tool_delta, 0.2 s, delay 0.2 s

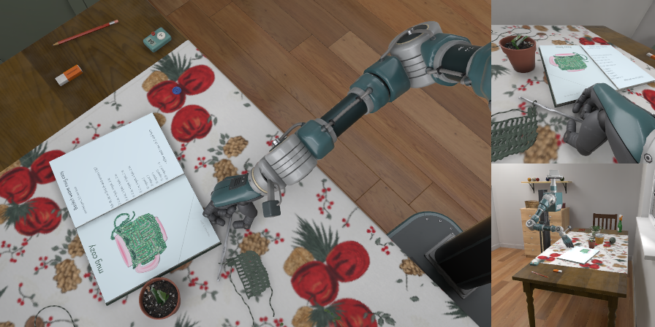R -71 918 240, -9 90 -42, -98 -1 18, 6, tips 18 32 107, 18 62 108, 6 43 74, -10 40 66, -22 39 60. Camera 1669, -4 92 38, 100 4 0

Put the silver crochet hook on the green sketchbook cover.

R498499503500500500500t500500500i500500500m500500500r500500499l500500500
